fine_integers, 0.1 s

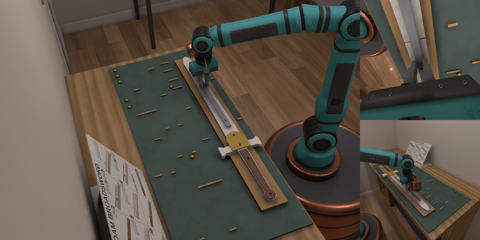R 574 -125 61, -1 1 -100, 98 19 0, 16. Base. Camera 812 1183 1167, -7 -71 -70, -99 15 -5
57440,-12535,6129,-19938,-24165,-26,1619,0,0,0

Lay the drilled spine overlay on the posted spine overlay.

57439,-12574,5414,-19959,-24206,33,0,5,1,-1
